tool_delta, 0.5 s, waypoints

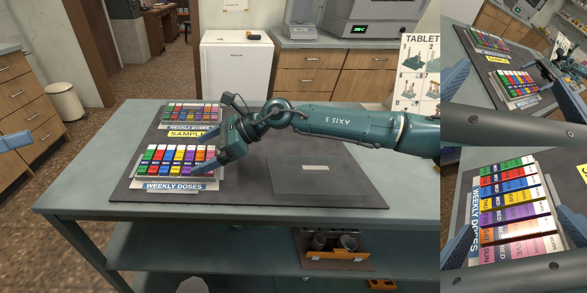R -50 329 383, -83 55 3, 3 0 100, 110. L -359 217 295, 70 7 71, 67 -39 -63, 110. Base. Camera 1184, 0 63 78, 100 0 0

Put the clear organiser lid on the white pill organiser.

R480487400500498499454 L500500500 B500500500
